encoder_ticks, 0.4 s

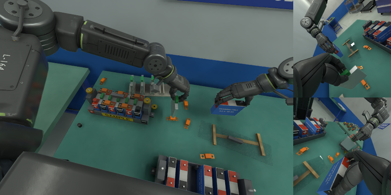R joints 92 64 -105 95 126 -64 -78, 470 -255 1020, 0 0 -100, -11 99 0, 81, tips 13 -14 101, 18 96 101, 4 95 103, -10 89 102, -23 86 87. L joints 102 26 -114 108 100 -33 -9, 439 -40 1040, 1 0 -100, -11 99 0, 7, tips 13 -30 104, 20 -50 105, 5 -49 106, -8 -34 49, -18 -34 43. Torso joints 810. Base. Head 12 55. Camera 126 13 1469, 56 12 -82, 21 -98 0
3093,2771,851,3132,3487,1321,1162,81,13,-14,101,18,96,101,4,95,103,-10,89,102,-23,86,87,3211,2344,753,3276,3184,1678,1951,7,13,-30,104,20,-50,105,5,-49,106,-8,-34,49,-18,-34,43,810,0,0,2048,2185,2673

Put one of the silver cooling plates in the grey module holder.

3139,2790,871,3232,3497,1193,1089,81,12,10,105,17,74,107,4,84,105,-10,89,102,-24,88,86,3288,2262,744,3457,2956,1706,2319,0,14,-43,100,19,-44,102,5,-41,102,-8,-35,47,-18,-35,43,810,0,0,2048,2187,2673
